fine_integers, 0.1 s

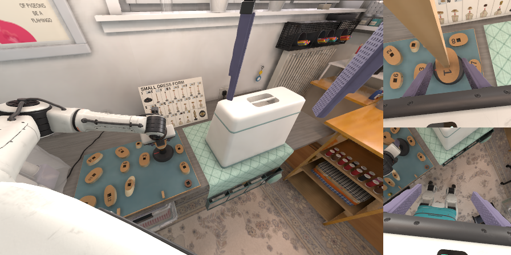R 370 -35 516, 0 0 -100, 0 -100 0, 128. L 479 323 127, 38 33 -86, 66 -75 0, 73. Base. Camera 147 29 633, 67 25 -70, 35 -94 0
37042,-3544,51611,-31411,-17,9,12800,47864,32259,12697,-26840,-10169,-7268,7338,0,0,0

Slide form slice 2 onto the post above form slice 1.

37025,-3557,51614,-31411,-18,5,12800,45858,31305,13852,-26562,-10665,-7190,7338,-1,-1,2
